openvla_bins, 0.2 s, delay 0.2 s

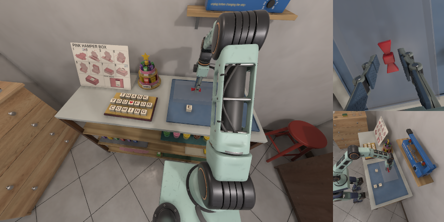R 214 -167 785, 0 59 81, -13 80 -58, 43. Base. Camera 1431, 0 -59 -81

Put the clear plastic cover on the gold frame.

128 128 129 128 128 128 80 128 128 128
